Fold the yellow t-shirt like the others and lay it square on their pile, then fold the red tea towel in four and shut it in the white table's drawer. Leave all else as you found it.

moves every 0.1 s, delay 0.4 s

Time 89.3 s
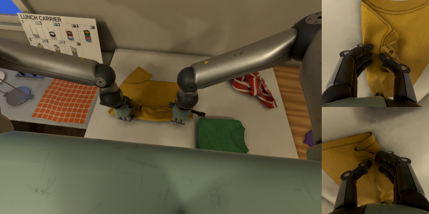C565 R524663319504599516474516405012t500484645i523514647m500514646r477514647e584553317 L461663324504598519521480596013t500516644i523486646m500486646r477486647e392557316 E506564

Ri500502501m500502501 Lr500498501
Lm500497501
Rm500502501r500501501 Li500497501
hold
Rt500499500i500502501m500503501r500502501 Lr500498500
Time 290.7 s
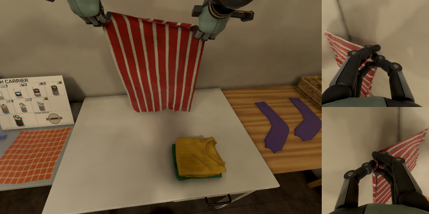C547 R536541380503557582498582443000t500494642i523501644m500511646r477504645e603496287 L453531384503557582502418557000t500498643i523502643m500485649r477503644e394500287 E502547

B487519514
B494509507
B495503502
B488502501
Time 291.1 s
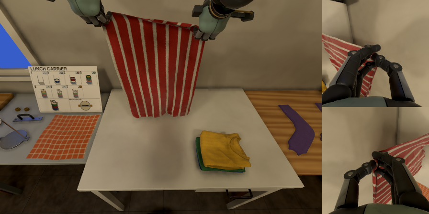C547 R536541381503557582498582443000t500494642i523501644m500511646r477504645e603496288 L453531384504557582502418557000t500498643i523502643m500485649r477503644e395500287 E502547

B476505501
B463508502
B452510503
B446511504
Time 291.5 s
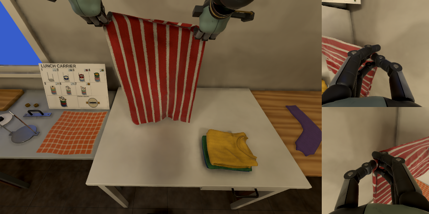C547 R536541381503557582497582443000t500494642i523501644m500511646r477504645e599496286 L453531384503558582502418558000t500498643i523502643m500485649r477503644e392500284 E502547

B441512504
B438513504
B439513504
B442512504
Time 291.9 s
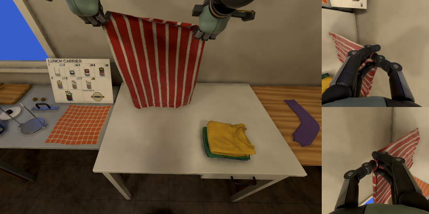C547 R536540379503557582498582443000t500494642i523501644m500511646r477504645e600496288 L452530382503557582502418557000t500498643i523502643m500485649r477503644e391500285 E502547

B446511503
B454509503
B463508503
B475505502
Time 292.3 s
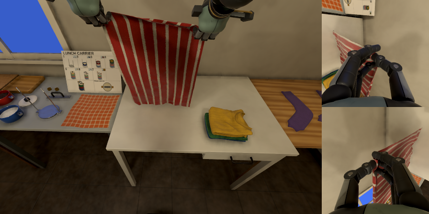C547 R536541381503557582498582443000t500494642i523501644m500511646r477504645e599496290 L453531384503557582502418557000t500498643i523502643m500485649r477503644e391500287 E502547

B487503500
hold
hold
hold
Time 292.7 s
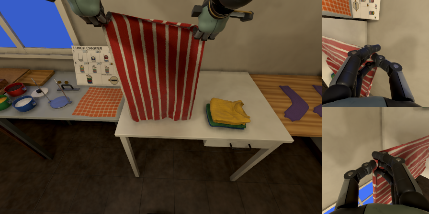C547 R536540381503557582498582443000t500494642i523501644m500511646r477504645e599496290 L453530385503557582502418557000t500498643i523502643m500485649r477503644e391500287 E502547

hold
hold
hold
hold
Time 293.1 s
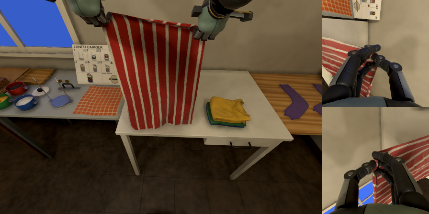C547 R536542381503557582497582443000t500494642i523501644m500511646r477504645e598496286 L453532384503558582502418558000t500498643i523502643m500485649r477503644e391500284 E502547

hold
hold
hold
hold
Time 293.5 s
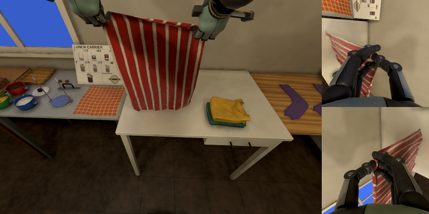C547 R536541380503557582498582443000t500494642i523501644m500511646r477504645e599496287 L453531384503557582502418557000t500498643i523502643m500485649r477503644e390500284 E502547

hold
hold
hold
hold
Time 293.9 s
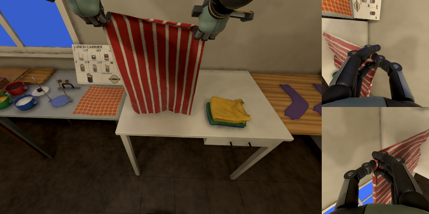C547 R536541381503557582498582443000t500494642i523501644m500511646r477504645e598496286 L453531384503558582502418557000t500498643i523502643m500485649r477503644e390500283 E502547

hold
hold
hold
hold
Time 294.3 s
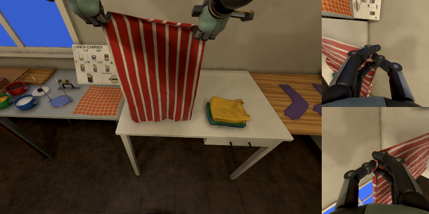C547 R536541381503557582498582443000t500494642i523501644m500511646r477504645e599496287 L453531384503557582502418557000t500498643i523502643m500485649r477503644e391500284 E502547

hold
hold
hold
hold
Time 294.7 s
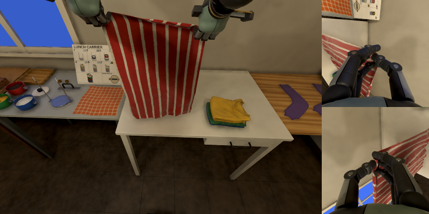C547 R536541381503557582498582443000t500494642i523501644m500511646r477504645e599496286 L453531384503557582502418557000t500498643i523502643m500485649r477503644e391500284 E502547

hold
hold
hold
hold
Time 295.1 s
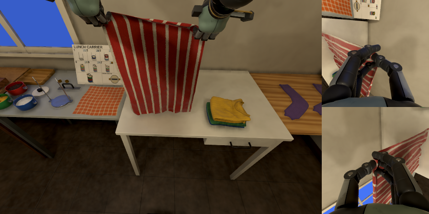C547 R536541381503557582498582443000t500494642i523501644m500511646r477504645e599496286 L453531384503557582502418557000t500498643i523502643m500485649r477503644e391500284 E502547

hold
hold
hold
hold
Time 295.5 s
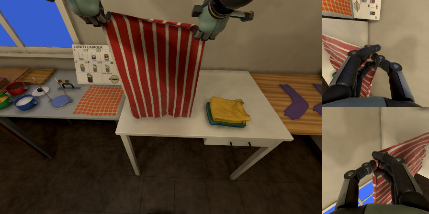C547 R536541381503557582498582443000t500494642i523501644m500511646r477504645e599496286 L453531384503557582502418557000t500498643i523502643m500485649r477503644e390500284 E502547

hold
hold
hold
hold
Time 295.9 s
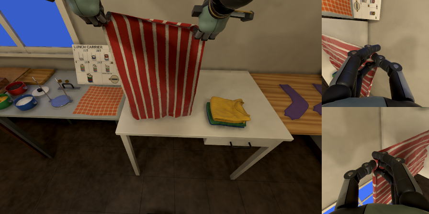C547 R536541381503557582498582443000t500494642i523501644m500511646r477504645e599496286 L453531384503557582502418557000t500498643i523502643m500485649r477503644e390500284 E502547

hold
hold
hold
hold
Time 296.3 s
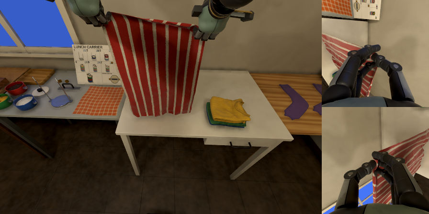C547 R536541381503557582498582443000t500494642i523501644m500511646r477504645e599496286 L453531384503557582502418557000t500498643i523502643m500485649r477503644e391500284 E502547

hold
hold
hold
hold
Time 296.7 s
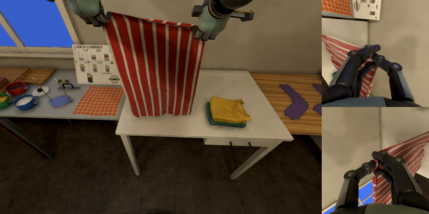C547 R536541381503557582498582443000t500494642i523501644m500511646r477504645e599496286 L453531384503557582502418557000t500498643i523502643m500485649r477503644e391500284 E502547

hold
hold
hold
hold
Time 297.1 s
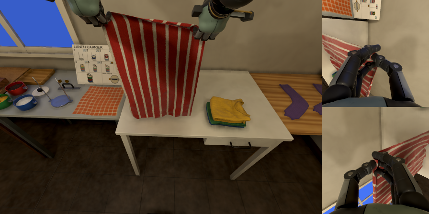C547 R536541381503557582498582443000t500494642i523501644m500511646r477504645e599496286 L453531384503557582502418557000t500498643i523502643m500485649r477503644e391500284 E502547

hold
hold
hold
hold
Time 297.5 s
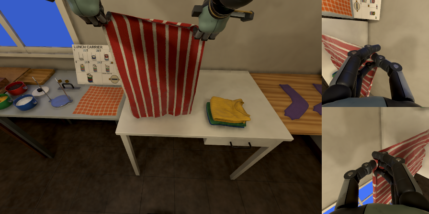C547 R536541381503557582498582443000t500494642i523501644m500511646r477504645e599496286 L453531384503557582502418557000t500498643i523502643m500485649r477503644e391500284 E502547

hold
hold
hold
hold
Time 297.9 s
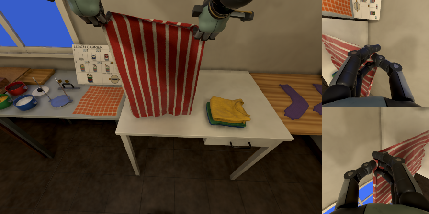C547 R536541381503557582498582443000t500494642i523501644m500511646r477504645e599496286 L453531384503557582502418557000t500498643i523502643m500485649r477503644e391500284 E502547

hold
R500499496 L500499496
R500499493 L501499492
R500499489 L501498487
R500500485 L500498483500499500500
R499501480500499500500e502493491 L500499479e498494490
